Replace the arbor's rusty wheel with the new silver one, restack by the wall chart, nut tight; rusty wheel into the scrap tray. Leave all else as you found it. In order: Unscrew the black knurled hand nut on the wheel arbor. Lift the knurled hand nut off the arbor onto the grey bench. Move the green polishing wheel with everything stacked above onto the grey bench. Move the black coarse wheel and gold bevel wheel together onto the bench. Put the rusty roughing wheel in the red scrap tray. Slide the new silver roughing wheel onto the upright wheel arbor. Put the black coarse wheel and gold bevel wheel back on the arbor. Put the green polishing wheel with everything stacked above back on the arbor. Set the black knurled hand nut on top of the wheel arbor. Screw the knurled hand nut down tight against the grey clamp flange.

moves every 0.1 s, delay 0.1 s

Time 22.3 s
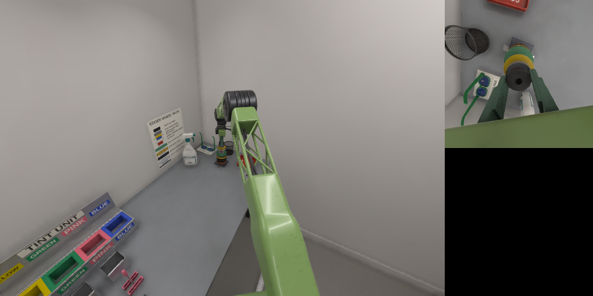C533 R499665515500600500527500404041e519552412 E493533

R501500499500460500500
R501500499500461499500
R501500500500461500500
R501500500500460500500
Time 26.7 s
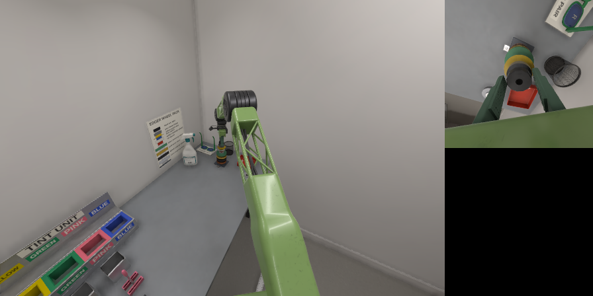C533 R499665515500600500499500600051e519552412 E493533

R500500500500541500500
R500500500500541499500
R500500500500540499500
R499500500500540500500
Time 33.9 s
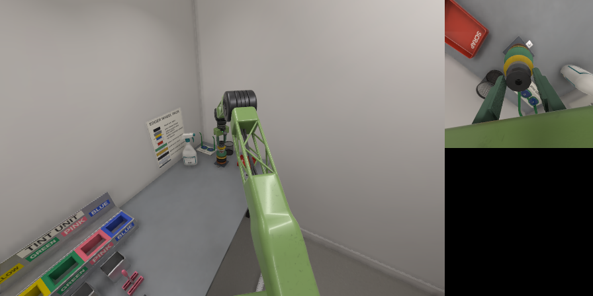C533 R499665515500600500410500456052e519552412 E493533

R500500500500540500500
R500500500500540500500
R500500500500540500500
R500500500500540500500
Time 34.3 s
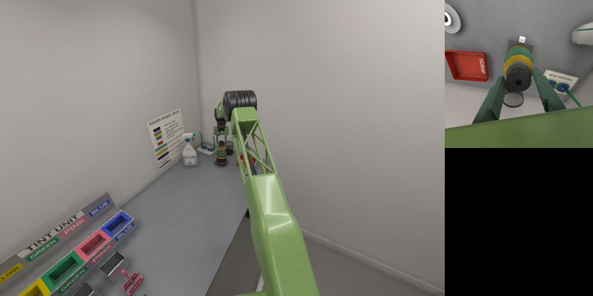C533 R499665515500600500401500517052e519552412 E493533

R500500500500540500500
R500500500500541500500
R500500500500541500500
R500500500500540500500
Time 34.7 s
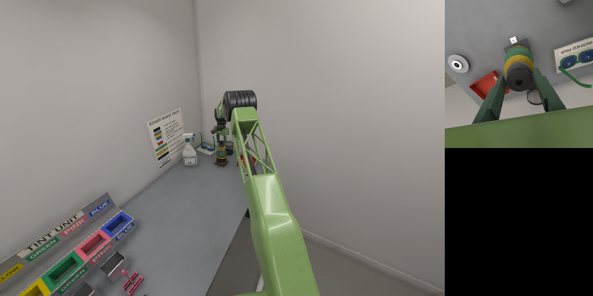C533 R499665515500600500430500571052e519552412 E493533

R500500500500540500500
R500500500500540500500
R500500500500540500500
R500500500500540500500
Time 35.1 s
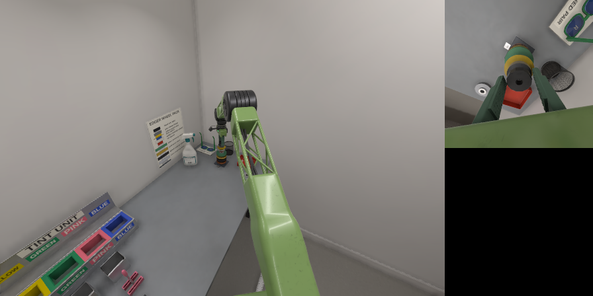C533 R499665515500600500476500597052e519552412 E493533

R500500500500541500500
R500500500500541500500
R500500500500540500500
R500500500500540500500
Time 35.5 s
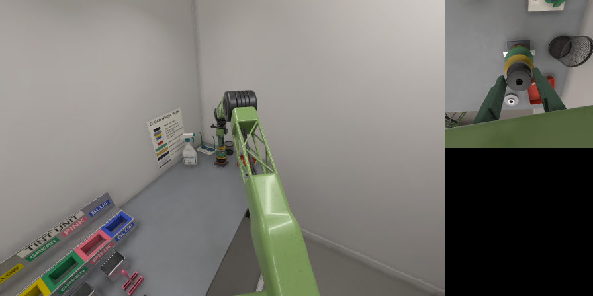C533 R499665515500600500544500590052e519552412 E493533

R500500500500540500500
R500500500500540500500
R500500500500533500500
R500500500500522499460
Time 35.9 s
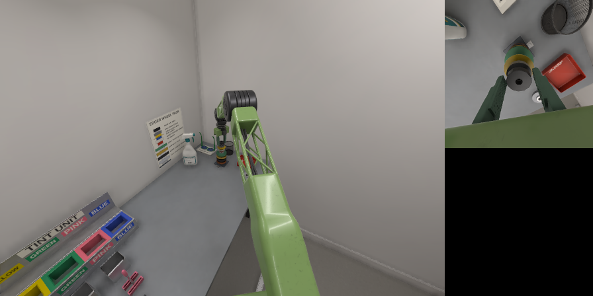C533 R499665515500600500584500554052e519552412 E493533

R500500500500508499460
R500500500500495500460
R500500500500481500460
R500500500500469500490
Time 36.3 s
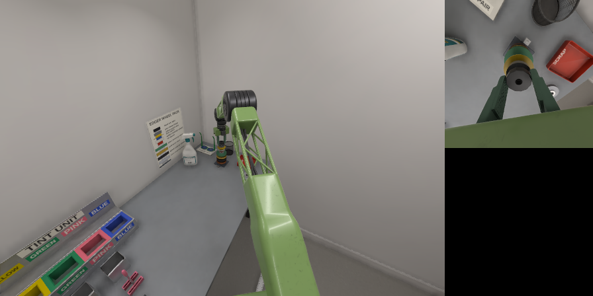C533 R499665515500600500590500544043e519552412 E493533

R500500500500462501490
R500500499500460500490
R500500499500460500500
R499500499499460500500
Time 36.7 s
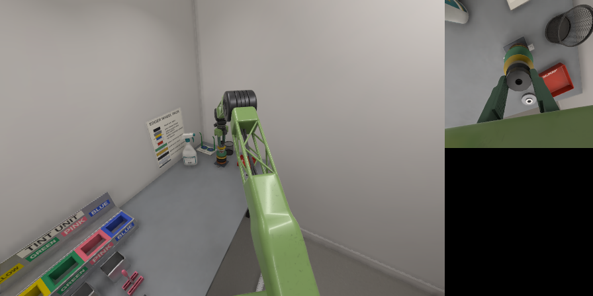C533 R499665515500600500552500586042e519552412 E493533

R500500499500460500500
R500500499500460500500
R500500499499461500500
R500500499499461500500
